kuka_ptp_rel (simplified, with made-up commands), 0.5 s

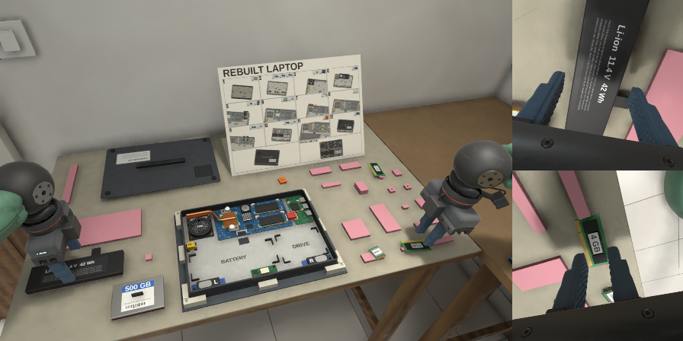R joints 105 60 -108 127 -86 74 -19, 618 -231 53, 3 13 -99, -99 10 -2, 23. L joints 100 70 -102 101 93 -86 -60, 743 519 56, 0 0 -100, 100 -1 0, 69. Torso joints 514. Camera 286 254 635, 72 -20 -66, -26 -97 1

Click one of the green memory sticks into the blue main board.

R: PTP_REL {A1 -0.35, A2 0.28, A3 -0.01, A4 -0.03, A5 -0.06, A6 -0.39, A7 -0.70}
L: PTP_REL {A1 0.03, A2 0.03, A3 0.02, A4 0.07, A5 -0.01, A6 -0.03, A7 0.04}
